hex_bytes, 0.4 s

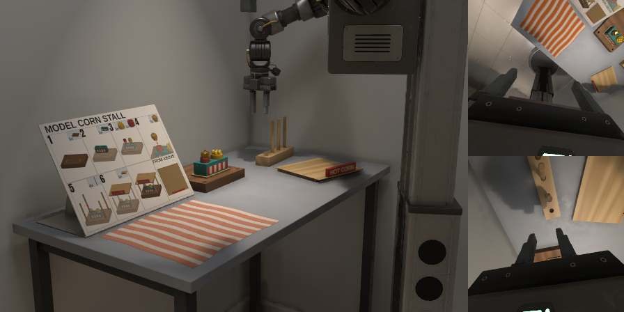R 90 319 2022, 0 100 -1, 83 0 -56, 40. L 34 -26 1328, 0 100 0, 15 0 99, 110. Base. Camera 519, 0 23 97, 100 0 0

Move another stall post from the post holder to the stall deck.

A5D8C5810800800800A327FF8047FF800800800000800800800
